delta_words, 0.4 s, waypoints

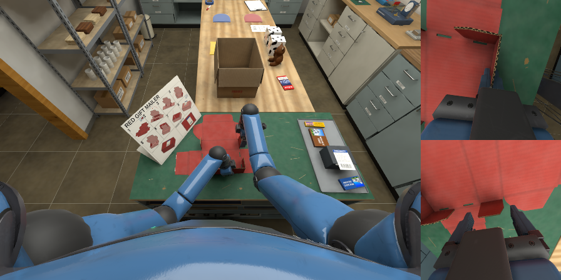R 178 777 498, 0 100 0, -4 0 100, 85. L 109 822 316, 35 94 2, 4 1 -100, 7. Base. Head 0 58. Camera 850, 0 85 53, 100 0 0

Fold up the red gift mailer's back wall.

R left 1 down 31 near 3 tipaway 0 L down 9 away 1 tipaway 0 close 7 B500500500
